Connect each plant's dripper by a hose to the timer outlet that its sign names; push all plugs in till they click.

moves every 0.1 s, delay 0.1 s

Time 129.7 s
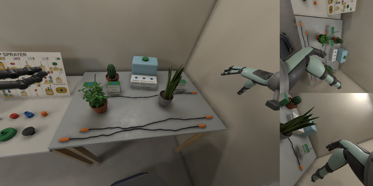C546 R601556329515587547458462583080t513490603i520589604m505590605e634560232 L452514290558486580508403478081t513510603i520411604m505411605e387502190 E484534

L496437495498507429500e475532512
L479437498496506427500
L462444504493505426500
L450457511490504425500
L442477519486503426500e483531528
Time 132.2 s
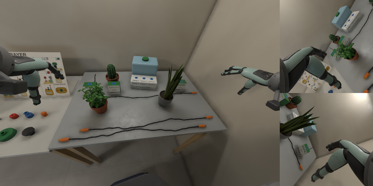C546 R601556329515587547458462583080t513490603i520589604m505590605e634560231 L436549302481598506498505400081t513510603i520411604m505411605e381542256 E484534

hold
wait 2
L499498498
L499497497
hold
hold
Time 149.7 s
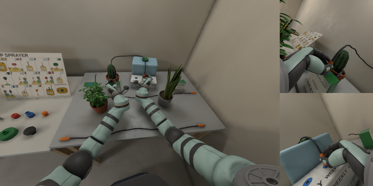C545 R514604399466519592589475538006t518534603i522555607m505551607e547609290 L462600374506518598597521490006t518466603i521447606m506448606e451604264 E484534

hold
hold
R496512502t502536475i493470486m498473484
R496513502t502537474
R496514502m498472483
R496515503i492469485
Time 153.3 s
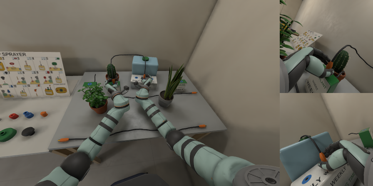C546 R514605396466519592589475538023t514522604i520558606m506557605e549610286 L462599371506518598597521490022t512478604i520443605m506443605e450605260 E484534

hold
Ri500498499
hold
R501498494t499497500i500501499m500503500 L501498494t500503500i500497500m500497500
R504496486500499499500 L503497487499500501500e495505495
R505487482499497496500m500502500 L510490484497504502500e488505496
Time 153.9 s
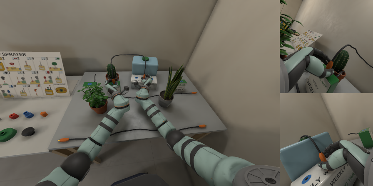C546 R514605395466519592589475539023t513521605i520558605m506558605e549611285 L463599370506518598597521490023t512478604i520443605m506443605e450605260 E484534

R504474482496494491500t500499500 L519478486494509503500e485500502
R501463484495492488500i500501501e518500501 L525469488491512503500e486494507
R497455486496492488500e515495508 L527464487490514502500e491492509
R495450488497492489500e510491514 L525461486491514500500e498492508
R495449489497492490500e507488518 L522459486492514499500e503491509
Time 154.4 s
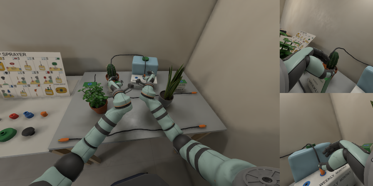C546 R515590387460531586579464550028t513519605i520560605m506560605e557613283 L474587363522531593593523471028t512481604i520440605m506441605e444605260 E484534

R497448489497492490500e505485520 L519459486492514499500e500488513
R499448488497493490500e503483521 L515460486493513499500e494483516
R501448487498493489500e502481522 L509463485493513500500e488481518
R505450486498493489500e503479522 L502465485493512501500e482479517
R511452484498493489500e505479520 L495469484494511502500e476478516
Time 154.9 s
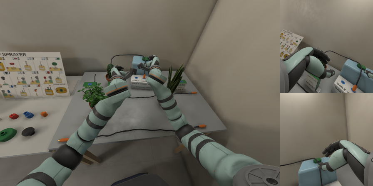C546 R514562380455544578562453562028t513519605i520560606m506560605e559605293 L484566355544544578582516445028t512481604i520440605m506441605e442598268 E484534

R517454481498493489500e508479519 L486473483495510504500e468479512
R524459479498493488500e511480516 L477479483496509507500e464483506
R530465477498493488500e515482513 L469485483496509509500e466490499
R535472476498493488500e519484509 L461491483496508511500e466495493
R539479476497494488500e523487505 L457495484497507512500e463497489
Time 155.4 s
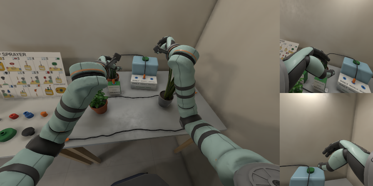C546 R526540370457557570541444571028t513519605i520560606m506560605e565594303 L475554346552556565569518429028t512481604i520440605m506441605e426588272 E484534

R541487476497494489500 L455499485497506512500e460497485
R543494477497494490500 L454502485497506512500
R545501478496494490500 L455504486496506512500
R545507480496494490500 L457506488496507511500
R544512481496494490500 L460507488495507510500
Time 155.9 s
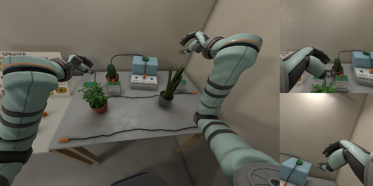C546 R550535357462569562520441578028t513519605i520560606m506560605e581589302 L450555338545571555554528420028t512481604i520440605m506441605e405587264 E484534

R542517482495494490500e529508478 L462508488494506510500
R541521483495495491500e523511476 L465509489494506510500
R539524484494495492500e519512474 L467510489493507509500
R537526484494495491500e516513474 L471511487493507509500
R535529483494495491500e513514473 L474513485493506509500
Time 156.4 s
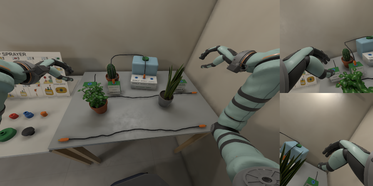C546 R574546348469580551501446584028t513519605i520560606m506560605e597594288 L429561331536584541537527411028t512481604i520440605m506441605e390584251 E484534

R533532482494495491500e510515473 L476515484493506509500
R530533481493496491500e508515473 L479516482493506510500
R526534479493496491500e506514472 L484520479493505510500
R522536477493496490500e503515470 L488522475494505511500
R517537475493496490500e499516469 L491525471494505512500
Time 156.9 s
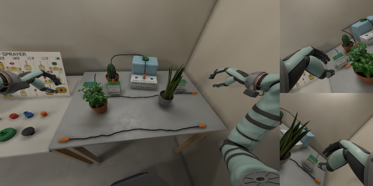C546 R592565337479590539484457589028t513519605i520560606m506560605e602603272 L416571321524594525522520405028t512481604i520440605m506441605e382584240 E484534

R512538472492496490500e496517468 L496529467495505512500
R507538471492496490500e493517468 L500531465496505512500
R503538472492497489500e489517469 L503533465496504512500
R499538473493497489500e483518471 L506535466496504512500
R496538475493496490500e478518473 L508537467496505512500
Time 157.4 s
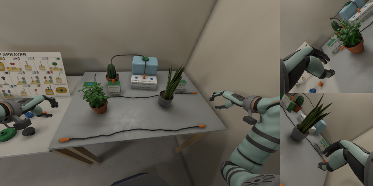C546 R599588322495596526471474592028t513519605i520560606m506560605e598613255 L414588304503599516509516402028t512481604i520440605m506441605e380590223 E484534

R495537478493496490500e474516478 L508538471495505512500
R495535483493495490500e469515484 L508536478494505511500
R495531489494495491500e470512491 L506531485495505508500
R497523494496496493500e479508493 L503523492496504506500
R499513498498498496500e491504495 L502514497497502504500
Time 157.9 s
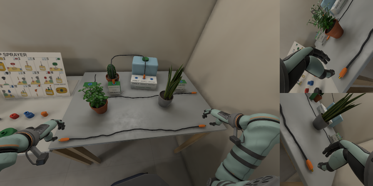C546 R597607312511598516461490591028t513519605i520560606m506560605e583622244 L417607291485598509498509400028t512481604i520440605m506441605e385599209 E484534

R500505499499499498500 L501505499
hold
hold
hold
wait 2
R501499500 L500497500
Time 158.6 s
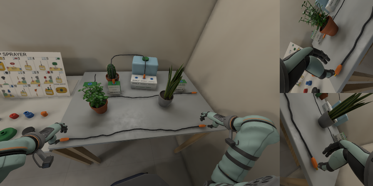C546 R596612311516598513457495590028t513519605i520560606m506560605e580623242 L418612289480598506495505400028t512481604i520440605m506441605e385600208 E484534

hold
hold
hold
R498507499500502500500e493502496 L502507499500501500500
R497515500500503500500e486503491 L504515500500502500500
R498519500500502500500e485503489 L502520500500502500500
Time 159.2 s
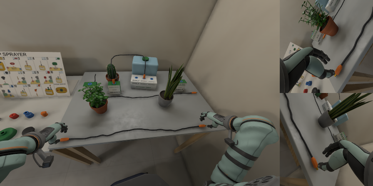C546 R596614311516598513458495591028t513519605i520560606m506560605e579623241 L418613289480598506494505400028t512481604i520440605m506441605e386600207 E484534

R499520500500501500500e486502488 L501521500
R499517500500501500500e491502489 L500518500
R500512500e495501492 L499512500
R501506500 L500506499
hold
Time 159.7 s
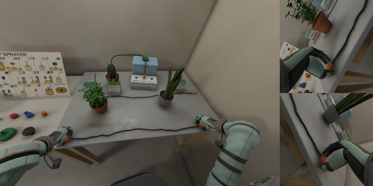C546 R596624312517598512461495592028t513519605i520560606m506560605e573625235 L418624290481598506492505400028t512481604i520440605m506441605e389604203 E484534

hold
hold
Rt500502500i500498500m500499500e503499497 L500499500t501497500i500504500m500504500
R502500499t500507499i499496499m500496499 L499499500t501495500i500502500m500502500
Rt501514497i499492498m500493498 Lt502488497i500505499m499505498
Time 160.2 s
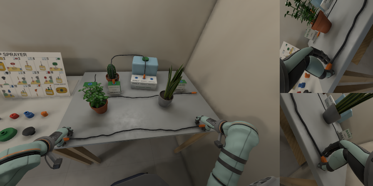C546 R596624312517598512461496592027t513519605i520559606m506560605e574624235 L418624290481598506492505400027t512480604i520441605m506441605e390604203 E484534

Rt502522493i499489497m499490496 Lt502480494i499508498m499509497
Rt502520492i499490497m499490496 Lt502479493i499510498m499510497
Rt501512496i499492498m500493498 Li499508498
Rt501509497i499494499m500495499 Lt501486495i499508498m500508497
Rt501508498 Lt501485494i499509497m500509496
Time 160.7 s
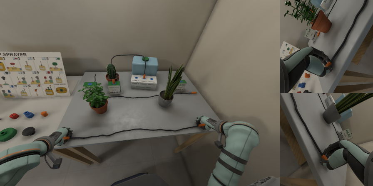C546 R596624312517598512461495592010t513531602i520553604m505553604e574624234 L418624290481598507492505400009t514468602i520447605m505447604e389604202 E484534

Rt501510497i499493499m500494499
Rm500494498 Li499509497m500510497
Rt501512496i499492498m500493498
Rt502515495i499491497m499492497
R501497500t502518493i499489496m499490496e505499498 L500497499
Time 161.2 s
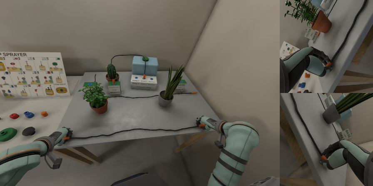C546 R596624312517598512461495592010t513530603i519552605m506552605e574624234 L418624290481598507492505400009t514468602i520447605m505447605e390604203 E484534

R500488501501502502500t502519493e518496496 L500489500500500498500t502484494i498510497
R500477502502504505500t501512496i499492498m500493498e529492498 L500478500501500495500
R499464506502506506500 L498469502502499493500
R497455510501507507500t501513495m500492497 L497463504502498492500t501483493m499511496
R495451513501507507500t501515495i498491497e547477526 L496462506502499492500
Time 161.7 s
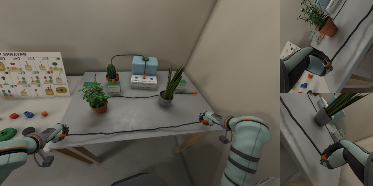C546 R595612314511599513468491594009t513530604i520552605m506552605e586621235 L418614291489599508494508400009t514469603i519447605m505447605e386601205 E484534

R495451516500507507500t502517494i498490497m499490496e547471530 L496463507502499492500
R494451518500507507500t502519492i498489496m499489495e546464532 L496465508501499492500
R493451518500507507500t502520492i498488496e542459532 L496465508501499493500
R493451518500507507500m499489495e536456532 L495466509502499493500
R493451518501507507500e528455531 L495467510502499492500
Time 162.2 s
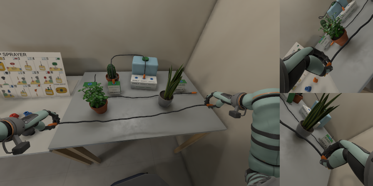C546 R591585324500599512482489598009t513530604i519551606m506552605e613602250 L416594296503599511497511401009t514469603i519447605m504448605e379590213 E484534

R492452518502507507500e521456529 L496467510501499492500
R491452518503506508500e515458527 L496466510501499493500
R490452518504507510500e509462525 L496466512502499492500
R490452517506507511500e504467523 L496466513502498491500
R490455514508507512500e500477519 L497466513502498492500
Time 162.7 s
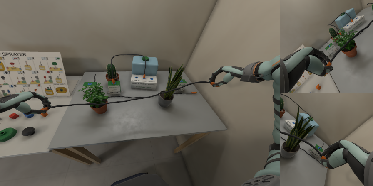C546 R586559335486598516498483599009t513530604i519551606m505551605e624577266 L414576302518597513501513401009t514469603i519447605m504448605e374580221 E484534

R490459511510507512500e497486517 L498468513502498492500
R491464508512507512500 L498471512502497491500
R491470506512507512500 L498474511502497492500
R490474504512507512500 L499477510502498493500
R490477502513506512500t502518493i499489496m500490496 L500479510502498493500e503495514
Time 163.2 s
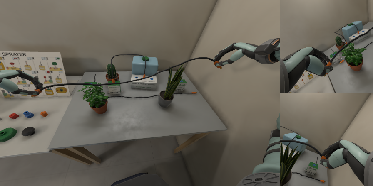C546 R580539341468587537517466593009t513530604i519551606m505551605e624569273 L413560310532593517508516402009t514469603i519447605m504448605e373571229 E484534

R490479501513506512500t502515495i499491497m500492497 L500480511502497493500e504497515
R490481501513506512500 L500482511502497493500
R489483501512506511500i499491497e489512512 L501484511502497493500
R487483501512506511500 L501485511502497493500
R485483501512506512500 L501486512502497492500
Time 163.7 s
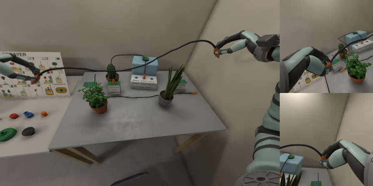C546 R574528343457567561536451580009t513529604i520551606m505552605e619573279 L414551317543588522515517403009t514469603i519447605m504448605e374567236 E484534

R484484501512507512500 L501487512502497492500
R481484501512507512500 L501488514502496491500
R477483502510507513500 L501490517503496490500
R470482506507508513500e486482527 L501494521503495489500
R464480510504509514500t502517494i498491497m500491496e475475538 L502497524503495488500
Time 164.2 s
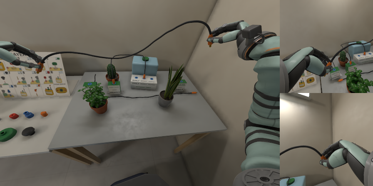C546 R562519346454542578558448562009t513529604i520551606m505552605e614573286 L415545326556578528524517404009t514469603i519447605m504448605e376567242 E484534

R459481514499508514500t502519492i498489496m500490495e463471545 L501502527504494487500
R456485517495507512500t503521491m499489495e453471545 L501507529504494487500
R455492521492507510500t503522491i498488496m499488495 L502513529504495488500
R457500524490506509500i498488495 L503516529505495488500e523527514
R462511526491506507500e448504522 L503520527505495489500
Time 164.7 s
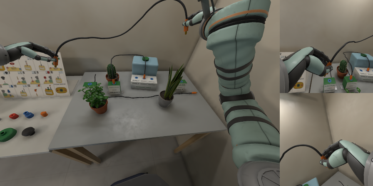C546 R540512357458538582578468554008t513530604i520550606m505551605e593559309 L417548343570561538537515408009t514469603i519447605m504448605e385576250 E484534

R469523528493505506500e453520513 L504522525505496490500
R478532527496505505500e467530503 L504521522505497492500
R486539526498505503500e480533496 L504519518505497493500
R492542523501505502500t502519492i498489496m499490495e491533491 L505516515505497494500
R495544521503504501500t502517494i499491497m499491496e496534488 L505517513504498495500
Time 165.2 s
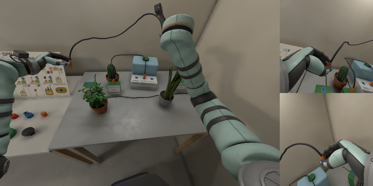C546 R526529372463543582585480548008t513529604i520550605m506551605e570569314 L419560356576544547545516412008t514469603i519447605m504448605e397588255 E484534

R498545521504505501500t502516494e498534486 L504516511504499496500
R500546520504505501500e497533484 L504516510504499496500
R502546519505505501500e496533483 L504516509504499496500
R503546518506505501500t502517494e494531481 L503516508503499496500
R504547517506505501500e492530480 L503517507503498496500
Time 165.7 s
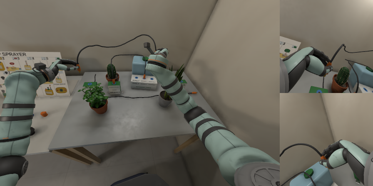C546 R525555384470536588590479539009t513529604i521550606m505551605e568588306 L421570363578535552549518414008t514469603i519447605m504448605e404595256 E484534

R504547515507506501500e489527480 L504518506504498496500
R505548514507506502500t502519492i498490496m500490495e485526480 L503520505504499495500
R505547513507506503500t502522491i497488496m500489495e482523481 L502522505504499495500
R506544511507506504500t502519492i498490496e478519482 L502524504503498495500
R505539508506506504500t502521491i497489496e476514484 L502524502503498494500
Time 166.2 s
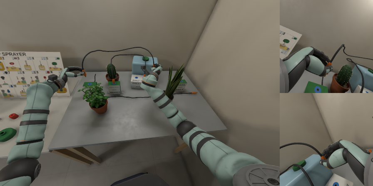C546 R528582394479524595594478526008t513529604i520550606m506551605e561603295 L422581367580524556552519417008t514469603i519447605m504448605e411601255 E484534

R504530504505505504500t502519492i498490496m499490496e479509488 L502520500503499495500
R503520500504504503500t502517494i498491497e484506492 L501516500502499496500
R502509499502503502500t502516495m499491497 L501509499
Rt502516494
Rm499491496
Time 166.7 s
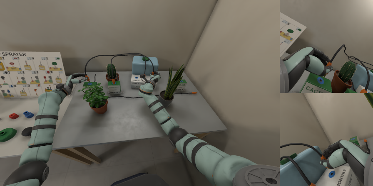C546 R530595396485516598597482518009t512529604i520550606m506551606e552609288 L423591368580516558555518419008t514469603i519447605m504448605e416605253 E484534

hold
hold
hold
L501497499
hold
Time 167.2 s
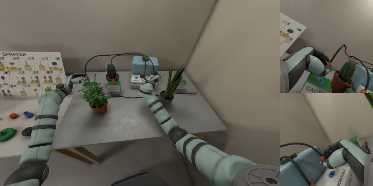C546 R530595396485516598597482518009t512529604i520550606m505551605e552609288 L423591368580516558555518419008t514469603i519447605m504448605e416605253 E484534

L501497498
hold
hold
hold
R500502499500500502500 L500501498501501503500
R500506499500500503500 L500505498502501505500
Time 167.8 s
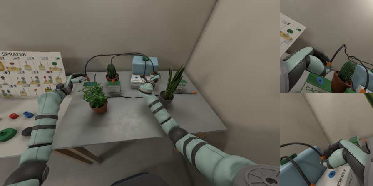C546 R529595396485516598597482518009t512529604i520550606m505551605e552609288 L423590367580517558555518419008t514469603i519447605m504448605e416605253 E484534

R501506499500500503500 L500505498502501505500
R501504499 L500503498501501504500
R500502499500500501500 L500501498500500503500
L501499498
hold
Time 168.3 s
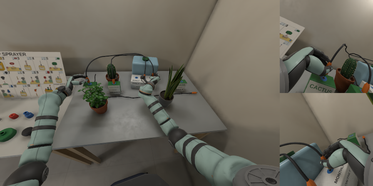C546 R529598396484516597597486518009t512529604i520550606m505551605e551609287 L422593367579522557552524418008t514469603i519447605m504448605e416605253 E484534

hold
R501499498 L500499498
R501501498 L500501498
R501502500 L501502500
R502502501 L502502502
R502502502 L502502502
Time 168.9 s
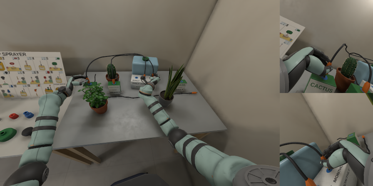C546 R529599396484516597597486518009t512529604i520550606m505551605e551610287 L422594367579522557552524418008t514469603i519447605m504448605e416605253 E484534

R502502501 L501501501
R501502499 L501502499
R501504499t501518493m500491496 L501503498
Rt501520493i498489496m500490496
R500502500499500500500t501522491i498487495m499489495
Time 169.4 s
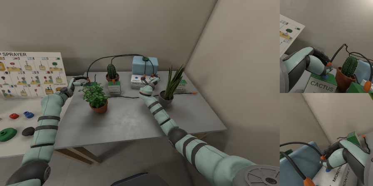C546 R530601397484515598597486518009t514529604i520551606m505551605e552609288 L423596368579521557553524418008t514469603i519447605m504448605e417605254 E484534

Rt501523490m499488495
hold
hold
R500502499e495501498 L501502499
R500504499e493501497 L501504499
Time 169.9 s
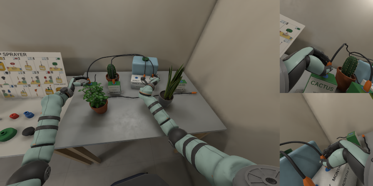C546 R530601397484516597597486518008t515530604i521551606m506551606e551609288 L423596368579521557553524418008t515469603i519447605m504448605e417605254 E484534

R500505500e494501498 L501505499
R499506500e495501499 L501505500
R500505500
hold
hold
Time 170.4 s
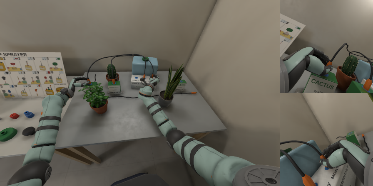C546 R529602397484515598597486518008t515530604i521551606m507551606e549610287 L423598368579521557553525419008t515468603i519447605m504448605e418606255 E484534

hold
R500505501t502532483i495481492m498482491 L501505500t502473486i498517494m500516492
R499507501t504539475i494477488m497478487e494500499 L501507500t504466479i497522491m500520489
R498508502i496475488e492500498 L501508500t503466478m499521488
R497509502e493500498 L501508501t503466478i495524490
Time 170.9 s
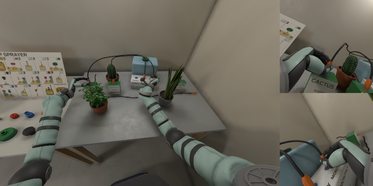C546 R529603398484515598597486518007t515533604i518553606m502551606e548610288 L423598369579521558553525419007t516466603i521446606m505447605e418606255 E484534

R497509502e493501498 L502509501t502467478m499522488
R497510502e493501498 L502510501
R497511502e493501498 L502511502
R497512503e493500498 L502511502
L503510502t501467477m497524487
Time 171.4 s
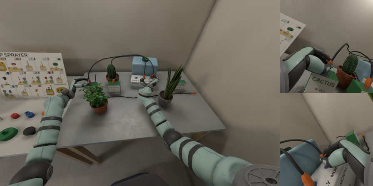C545 R529604399485515598597485518006t518534603i521554607m506553606e545611288 L422600369579521558553525419006t518465602i524445606m507447606e418606256 E484534

hold
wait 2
R497512503t501536474i494470486m497474485
R497513503
R497514503e493501497
R497515503e491501496
